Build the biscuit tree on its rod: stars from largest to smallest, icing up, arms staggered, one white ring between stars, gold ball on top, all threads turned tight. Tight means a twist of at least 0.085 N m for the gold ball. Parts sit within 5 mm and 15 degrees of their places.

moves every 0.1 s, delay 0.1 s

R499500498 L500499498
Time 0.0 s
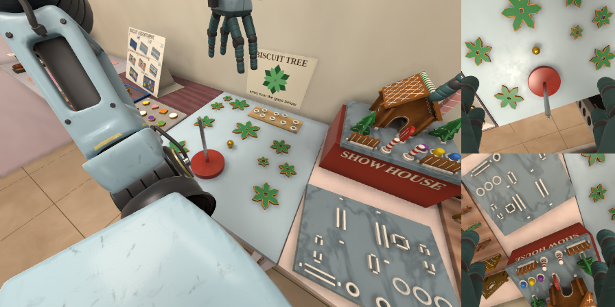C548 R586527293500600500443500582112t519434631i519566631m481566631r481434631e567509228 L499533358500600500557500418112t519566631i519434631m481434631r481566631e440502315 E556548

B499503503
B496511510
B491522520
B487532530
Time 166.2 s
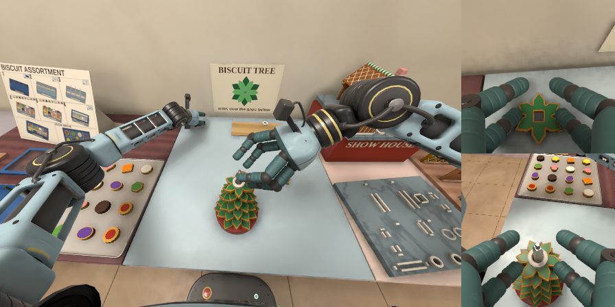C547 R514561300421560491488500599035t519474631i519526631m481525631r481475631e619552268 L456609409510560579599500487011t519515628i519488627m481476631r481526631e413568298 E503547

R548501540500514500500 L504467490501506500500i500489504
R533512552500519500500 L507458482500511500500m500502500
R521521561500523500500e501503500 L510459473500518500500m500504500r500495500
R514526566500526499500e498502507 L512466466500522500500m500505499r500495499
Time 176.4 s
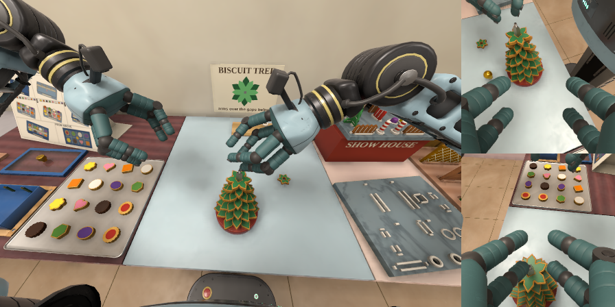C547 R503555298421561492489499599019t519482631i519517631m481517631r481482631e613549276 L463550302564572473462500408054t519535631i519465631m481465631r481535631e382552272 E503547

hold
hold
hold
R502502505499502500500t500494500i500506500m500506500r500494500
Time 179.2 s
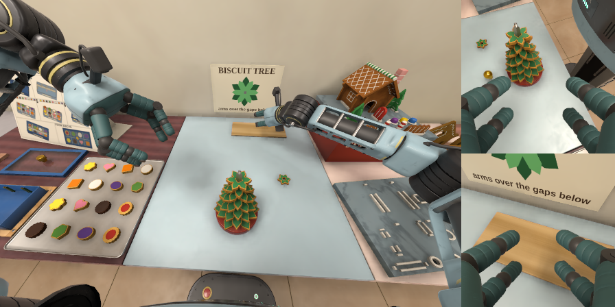C547 R535595391484561578598500520035t519474631i519525631m481525631r481474631e597560290 L463551302564572473462500408054t519535631i519465631m481465631r481535631e382552271 E503547

R517521549501525500500e453507525
R514517540501521500500e457508520
R511512530501516499500e464504515
R507506517e476505509
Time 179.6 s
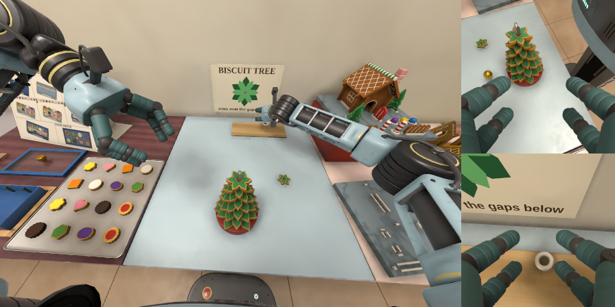C547 R539600403501561579600500499035t519474631i519525631m481525631r481474631e585561296 L463550302564572473462500408054t519535631i519465631m481465631r481535631e382552271 E503547

Re486503505
R502500502501502500500
hold
hold
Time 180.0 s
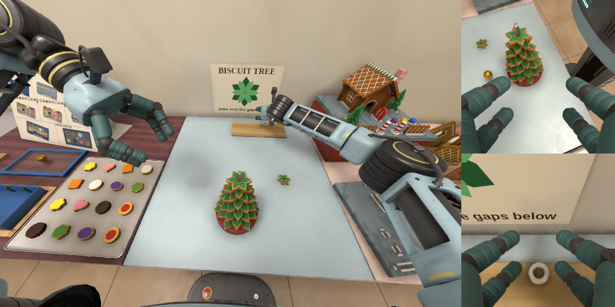C547 R540601405503560580600500496035t519474631i519525631m481525631r481474631e582562297 L463551302564572473462500408054t519535631i519465631m481465631r481535631e382552271 E503547

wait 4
R501498499
hold
hold
hold
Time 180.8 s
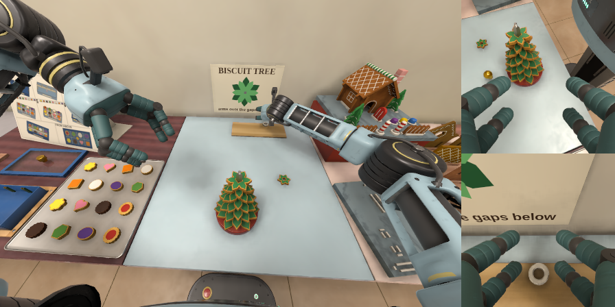C547 R540601405503560580600500496035t519474631i519525631m481525631r481474631e582562297 L463551302564572473462500408054t519535631i519465631m481465631r481535631e382552271 E503547

hold
R501506499
R501512499
R501518499
R501519499
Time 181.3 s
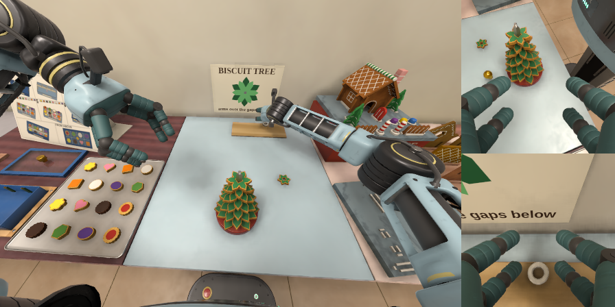C547 R540604405503560580600500496035t519474631i519525631m481525631r481474631e581564297 L463551302564572473462500408054t519535631i519465631m481465631r481535631e382552271 E503547

R501516499
R500512499
R500507499
R501504499500501500500
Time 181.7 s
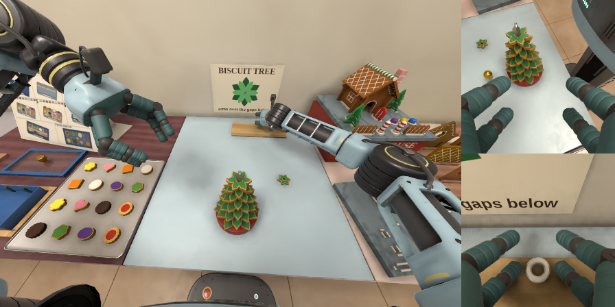C547 R540608405503560580600500496035t519474631i519525631m481525631r481475631e581565297 L463551302564572473462500408054t519535631i519465631m481465631r481535631e382552271 E503547

hold
hold
R501502499m500501500
R501502499500500500500t500505500i500495500m500495500r500505500
hold
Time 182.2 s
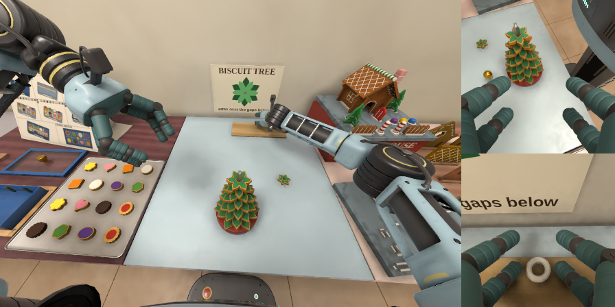C547 R540608405504560580600500496034t519475631i519525631m481525631r481475631e580566298 L463551302564572473462500408054t519535631i519465631m481465631r481535631e382552272 E503547

Rt500505500i500495500r500506500
Rt500502499m500496499r500504499
Rt500506498i500492498m500491497r500510497
Rt500509497i500487496m500485495r500516495
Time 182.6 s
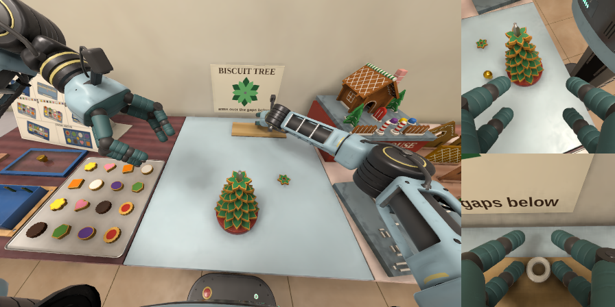C547 R540608405503560580600500496021t519481630i519519631m481520631r481479631e580566298 L463551302564572473462500408054t519535631i519465631m481465631r481535631e382552272 E503547

Rt500510497i500485494m500483494r500517494
Rt500506498i500490496m500486495
Rt500493503i500509503m500501501r500500501
Rr500500501
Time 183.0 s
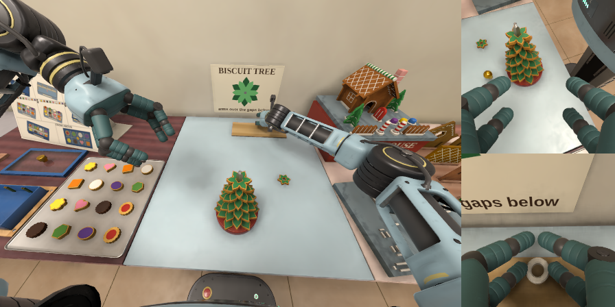C547 R540608405503560580600500496003t519488629i519508627m481518630r481481630e580566298 L463551302564572473462500408054t519535631i519465631m481465631r481535631e382552271 E503547

Ri500511504
Rm500500501r500501501
Rm500500501
R501500499
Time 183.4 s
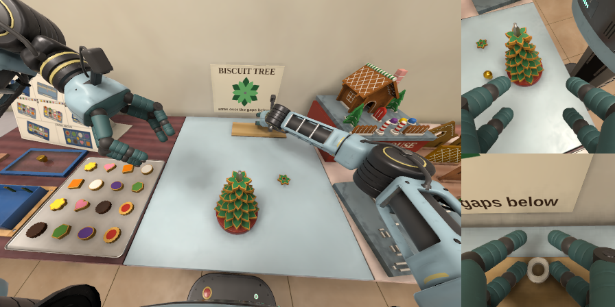C547 R540608405503560580600500496021t519481631i519518631m481520632r481481632e580566298 L463551302564572473462500408054t519535631i519465631m481465631r481535631e382552272 E503547

R501499499
R501496499m500499500
R501493499
R501492499
Rm500498499r500502499
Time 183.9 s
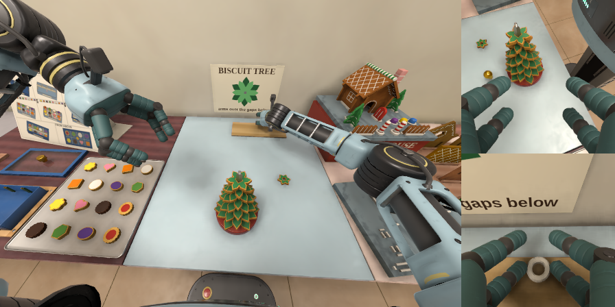C547 R540607405504560580600500496021t519481631i519518631m481520632r481480632e581565297 L463551302564572473462500408054t519535631i519465631m481465631r481535631e382552271 E503547

hold
Rm500497499
Rr500502499
hold
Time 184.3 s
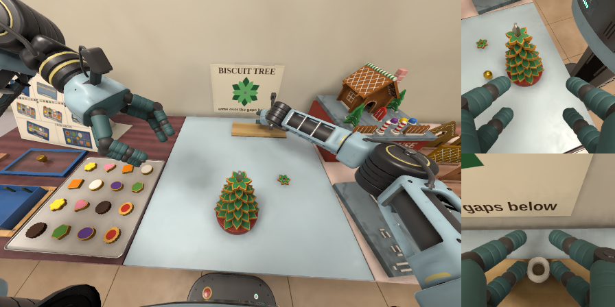C547 R540606405504560580600500496021t519481631i519518631m481520632r481480632e581565297 L463551302564572473462500408054t519535631i519465631m481465631r481535631e382552271 E503547

R501498499m500497499r500503499
R500491498
R500482496500498500500m500496499
R495472484500493500500
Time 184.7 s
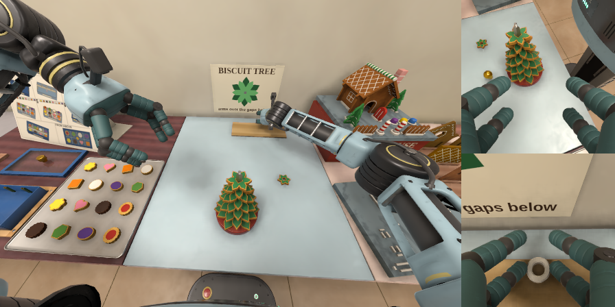C547 R540605405504560580600500496021t519481631i519518631m481520631r481481631e581564297 L463551302564572473462500408054t519535631i519465631m481465631r481535631e382552271 E503547

R491466470500486500500
R487464457500480500500
R484466449500476500500
R483468445500474500500m500496499
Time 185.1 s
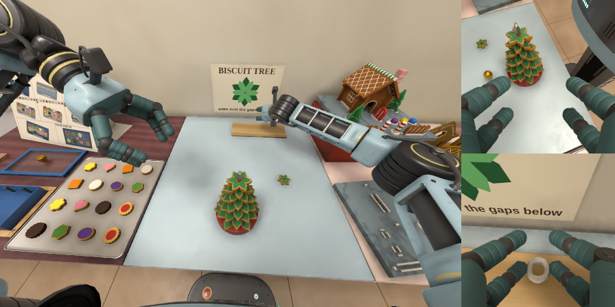C547 R537595396492560580600500510021t519481631i519518631m481519631r481481631e593560293 L463551302564572473462500408054t519535631i519465631m481465631r481535631e382552271 E503547

R481470444500473500500r500504499
R481470443499473500500
R480471443499473500500e531486476
R481471443499473500500e527487477
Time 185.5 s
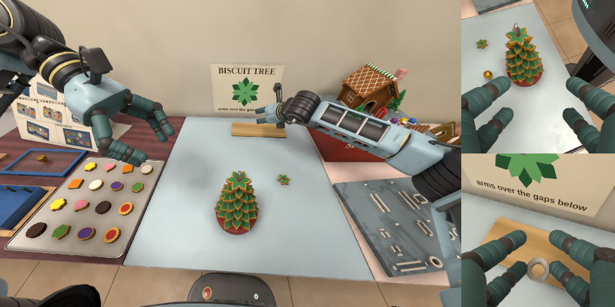C547 R531586380471560575593499537021t519481631i519518631m481519631r481481631e604556285 L463551302564572473462500408054t519535631i519465631m481465631r481535631e382552271 E503547

R480471443500473501500e524487477 Le501500501
R481470443500473501500m500495499
R481470443500472501500
R480470442499472500500
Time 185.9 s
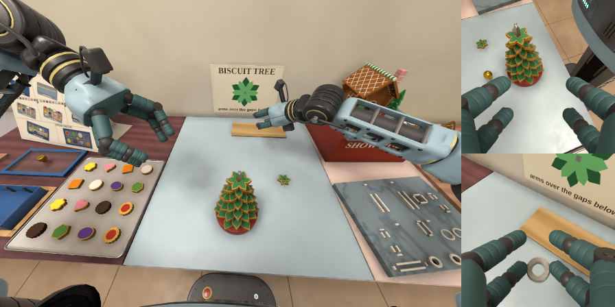C547 R525577362451560564579500561021t519481631i519518631m481519631r481481631e611553278 L463551302564572473462500408054t519535631i519465631m481465631r481535631e382552271 E503547

R480471443499472500500m500495498
R480470443499472500500
R480470443500472500500r500505498
R480470443500472500500
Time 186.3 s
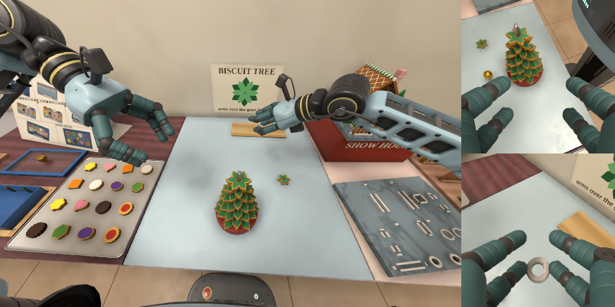C547 R519568345436560547559500581021t519481631i519518631m481519631r481481631e615551274 L463551302564572473462500408054t519535631i519465631m481465631r481535631e382552271 E503547

R481471443500472500500
R480471443499472501500
R480472443499472501500
R480476442499472501500
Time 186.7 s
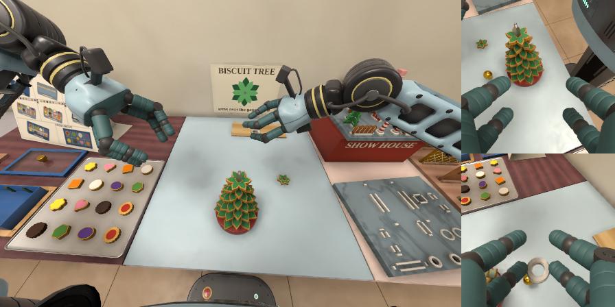C547 R513559327425560527533500594021t519481631i519518631m481519631r481481631e615550273 L463551302564572473462500408054t519535631i519465631m481465631r481535631e382552272 E503547

R481482441500472500500r500505499e495497506
R482490441500473500500e495499506
R482496443500474500500e495501507
R485501452500478500500
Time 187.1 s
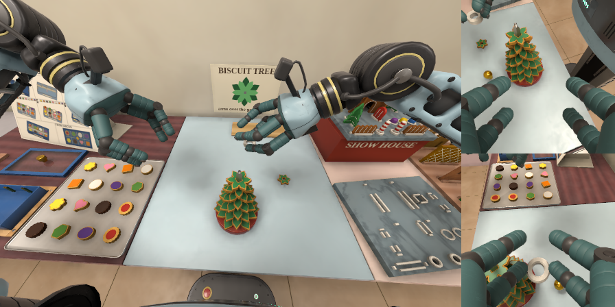C547 R506553307420560502502499600021t519481631i519518631m481519631r481481631e614549275 L463550302564572473462500408054t519535631i519465631m481465631r481535631e382552272 E503547

R489503463499483500500r500505499
R494503477499489500500
hold
hold
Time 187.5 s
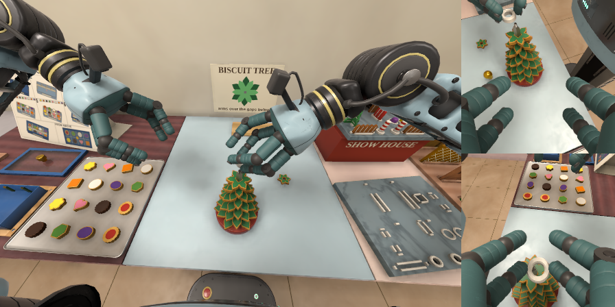C547 R503554297421561490488500599021t519481631i519518631m481519631r481481631e613550276 L463550302564572473462500408054t519535631i519465631m481465631r481535631e382552272 E503547

hold
hold
R500500499m500495499
hold
hold
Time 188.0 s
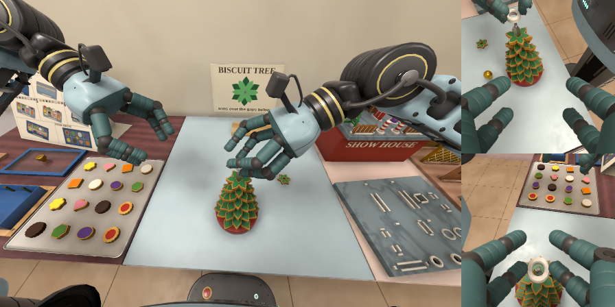C547 R503554297421560489487500599021t519481631i519518631m481519631r481481631e613550277 L463550302564572473462500408054t519535631i519465631m481465631r481535631e382552272 E503547

R500500499
hold
R500500499
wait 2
R499503499
R498506498
R497509498
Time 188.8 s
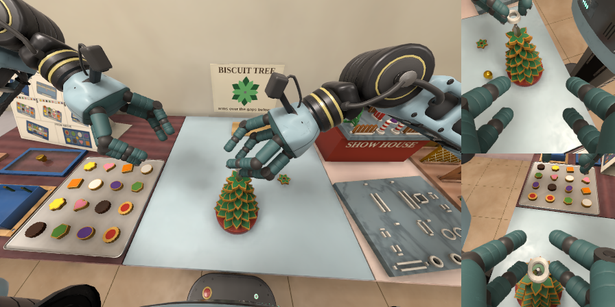C547 R503555297421560489487500599021t519481631i519518631m481519631r481481631e612550277 L463550302564572473462500408054t519535631i519465631m481465631r481535631e382552272 E503547

R498512498
R499513499
R500514499
R501514499m500494498
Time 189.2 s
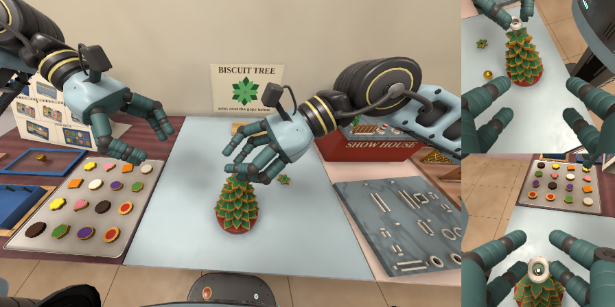C547 R502559297421560489487500599021t519481631i519518631m481519631r481481631e613552277 L463550302564572473462500408054t519535631i519465631m481465631r481535631e382552272 E503547

R501513499
R501511499
R500509499t500494499i500506500m500500498r500499499
R500506499t500493500i500507500m500503499r500497499
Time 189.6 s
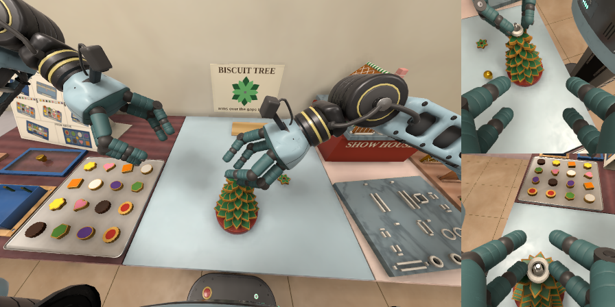C547 R502563297421560489487500599023t519480631i519520631m481519631r481480631e613553276 L463550302564572473462500408054t519535631i519465631m481465631r481535631e382552272 E503547

Rm500504499r500496499
Rm500505500r500496500
Rm500504501r500496501
Rm500503501
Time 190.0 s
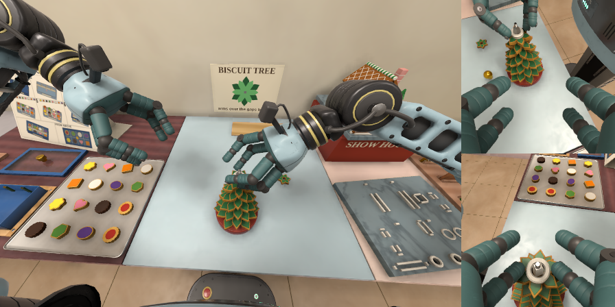C547 R502564297421560489487500599035t519474631i519525631m481524630r481476631e613554276 L463550302564572473462500408054t519535631i519465631m481465631r481535631e382552272 E503547

hold
Rr500499500
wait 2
R501492499 L505502504501499500500t500498500i500503500m500503500r500497500
R505484499 L511505511501498500500t500494499i500509499m500509499r500491499
R523478501 L521511523501496501500t500498500i500503500m500503500r500497500
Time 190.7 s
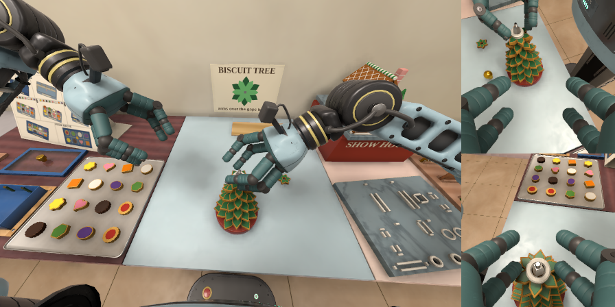C547 R502562297421560489487500599035t519474631i519525631m481525631r481474631e613553276 L464551303564572474462500407049t519533631i519468631m481468631r481532631e383552273 E503547

R542477505e519495473 L530517534501495501500t500494499i500509498m500509498r500491498e519500526
R557479513501500501500 L537521542501494502500t500499500i500499500m500499500r500501500e525501533
R562481522 L541523546501494502500i500499500r500501500
R556486537 L543524548501493503500i500497501m500497501
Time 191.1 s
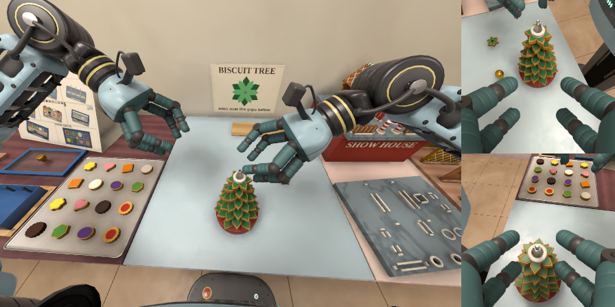C547 R517556301421560490487499599035t519474631i519525631m481525631r481474631e619552267 L474557315564573478467500406042t519529631i519471630m481471631r481529631e389553282 E503547

R547491551 L543525549502493502500
R539495561 L545527547502492503500
R534498566 L547528544502492502500
R531499568 L551530536502492503500
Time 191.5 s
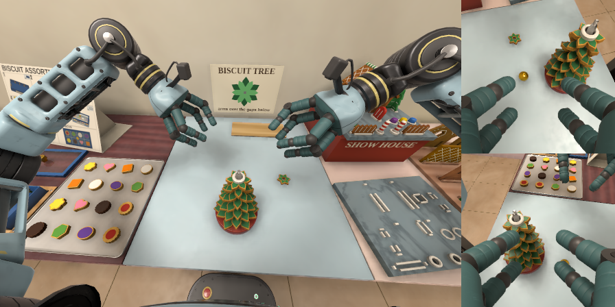C547 R530553318420560489486499599035t519474631i519525631m481525631r481474631e617553270 L487565330563575482474499403044t519530631i519470631m481470631r481530631e401554293 E503547

R530499568e474495535 L554532528502491503500
R529499568500501499500 L557534517502491503500
R527499565 L559535507502491502500
R522501554 L559536497502492502500
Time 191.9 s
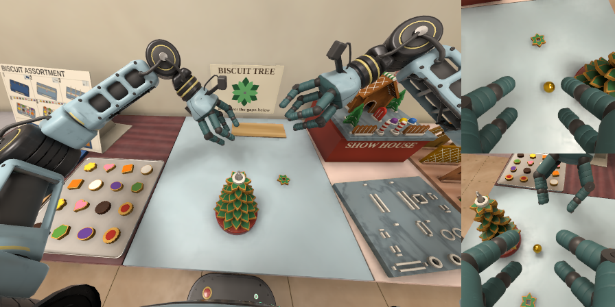C547 R538553336420559489486500599035t519474631i519525631m481525631r481474631e609553280 L502575338562578488481499402044t519530631i519470631m481470631r481530631e412556300 E503547

R516500540 L559536489501492502500
R510501524 L559536484501493502500
L559535480501493502500
L559535479501493502500e539506509
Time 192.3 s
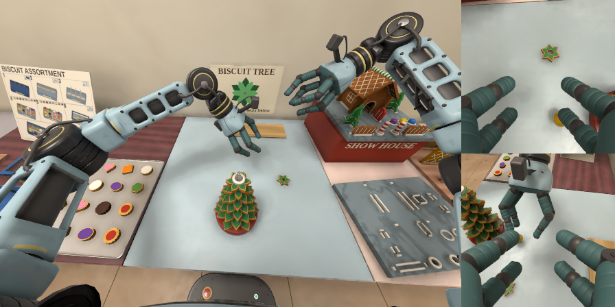C547 R543554349421560489486500599035t519474631i519525631m481525631r481474631e602551286 L520586335560579493489500401044t519530631i519470631m481470631r481530631e423559303 E503547

L558535479501493502500e542503508
L557535480501493502500e545505506
L554533481501493502500e544507503
L544527483501494501500e537507501
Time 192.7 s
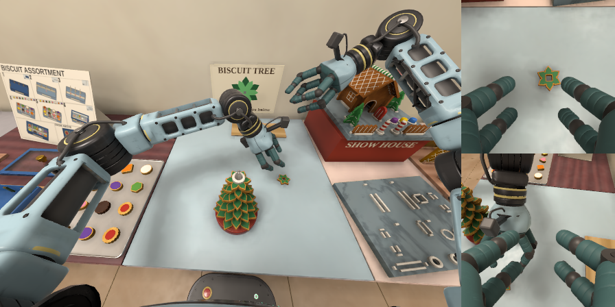C547 R544553350421560490487500599035t519474631i519525631m481525631r481474631e602550286 L540598330558582498497500400044t519530631i519470631m481470631r481530631e436560306 E503547

L533520487e529505500
Re499497501 L519512491
hold
L503501497500499500500
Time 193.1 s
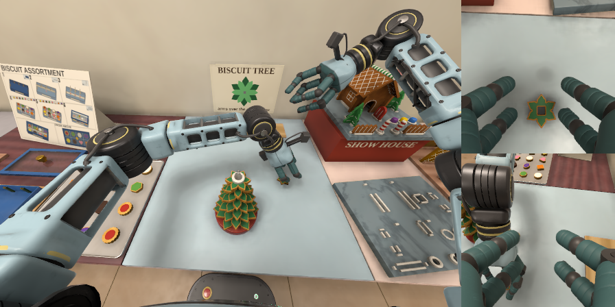C547 R543553350421560490487500599035t519474631i519525631m481525631r481474631e602550286 L548603327557582500500500400044t519530631i519470631m481470631r481530631e443561306 E503547

hold
hold
hold
hold
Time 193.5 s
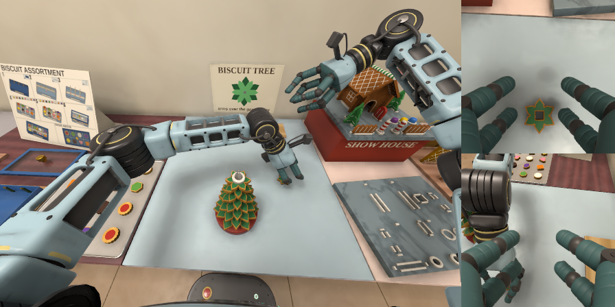C547 R543553350421560490487500599035t519474631i519525631m481525631r481474631e602549286 L549603326557582501501500400044t519530631i519470631m481470631r481530631e443560306 E503547

hold
R498498499 L498500500
R497498499
hold
L498499499
hold
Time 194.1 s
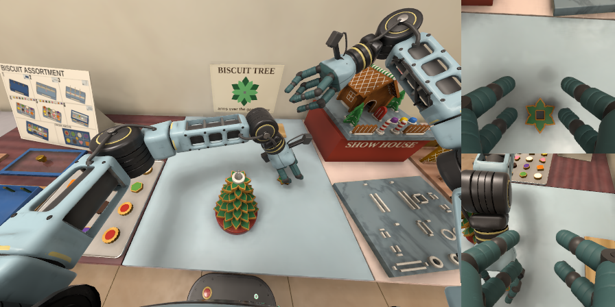C547 R543553350421560490487500599035t519474631i519525631m481525631r481474631e602549286 L549603327557582501501500400044t519530631i519470631m481470631r481530631e443561306 E503547

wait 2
L499506498
L499513498
L498519497
L498520497
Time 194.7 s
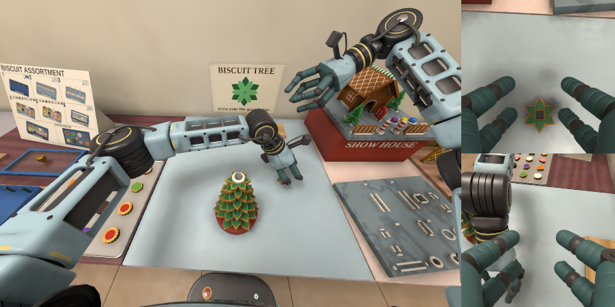C547 R543553350421560490487500599035t519474631i519525631m481525631r481474631e602549286 L549606326557582501501500400044t519530631i519470631m481470631r481530631e443562306 E503547

L498517497
L499512498t500495500i500505500m500505500r500495500
L499507499
L499504499i500505500m500505500
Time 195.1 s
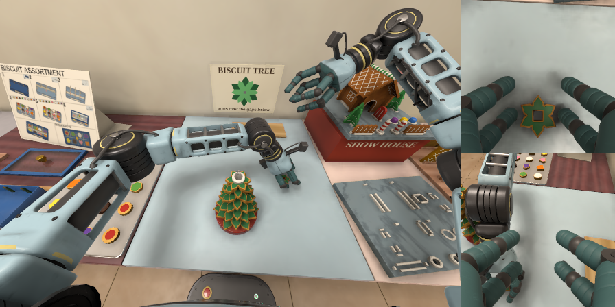C547 R543553350421560490487500599035t519474631i519525631m481525631r481474631e602549286 L549610326557582501501500400038t519526631i519473631m481472631r481527631e443564305 E503547

Lt500496500i500505500m500505500r500496500
Lt500496500i500505500m500505500r500496500
Lm500505500r500495500
Lm500505500
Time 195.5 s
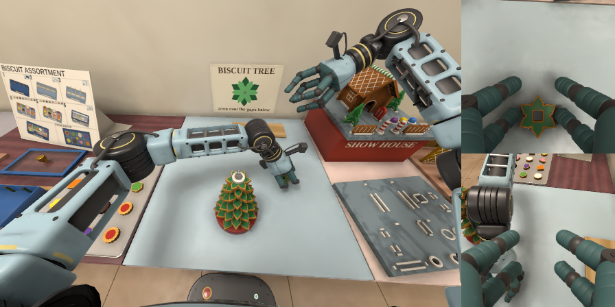C547 R543553350421560490487500599035t519474631i519525631m481525631r481474631e602549287 L549610326557582501501501400028t519522631i519478631m481473631r481526631e443564306 E503547

L499502499t500498500i500504499m500506499r500496499
L499500499t500494499i500510497m500511497r500491498
L499493499t500491497i500515495m500517495r500485496
L498484498t500502501i500497501m500503500r500499501
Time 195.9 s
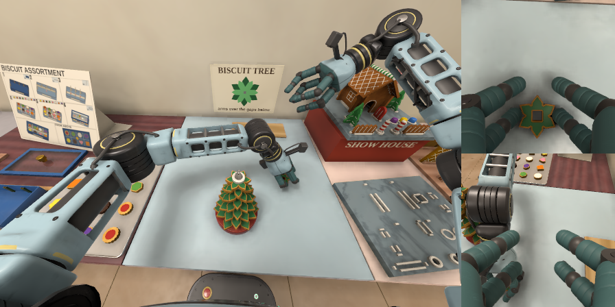C547 R543553350421560490487500599035t519474631i519525631m481525631r481474631e602549287 L548610326557582501501500400013t519516630i519487629m481477631r481522630e443564306 E503547

L495467496500499499500r500499501
R499499498 L490452493500497499500m500502501
L482443488500494500500t500502500m500503500r500497500
L475441483500491500500
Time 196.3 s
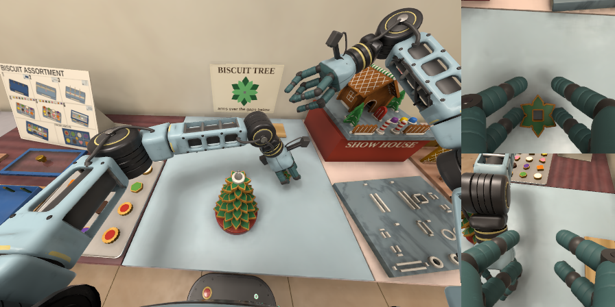C547 R543553350421560490487500599035t519474631i519525631m481525631r481474631e602549286 L546598325558582503504500400025t519521631i519480631m481477632r481523632e440558306 E503547

L470441479499488500500m500504499
L467441477499487500500r500496499
L465441476499487500500
L464442476500487500500m500504499
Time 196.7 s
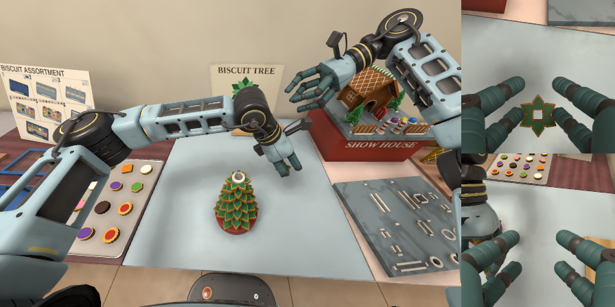C547 R543553350421560490487500599035t519474631i519525631m481525631r481474631e602549286 L537580319557581510517500401026t519521631i519479631m481477632r481523632e431548305 E503547

L464442476500487501500m500505499r500495499
L463443476500486501500
L460447473499486501500r500495498
L456455470499485500500m500505499
